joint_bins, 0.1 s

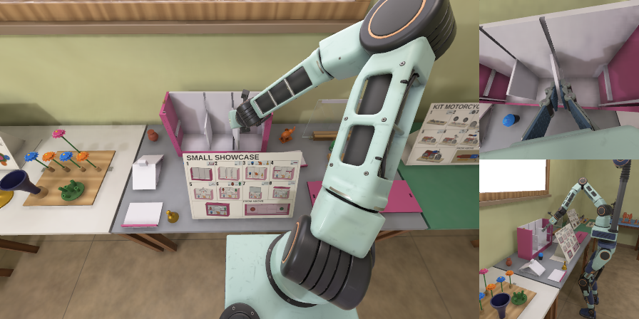R joints 28 48 49 123 47 -33 112, 588 140 208, 62 16 -77, 24 -97 0, 7. Torso joints 406. Base. Camera -9 134 810, 56 -1 -83, -1 -100 0

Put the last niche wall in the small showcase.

128 128 128 128 128 128 128 0 128 128 128 128
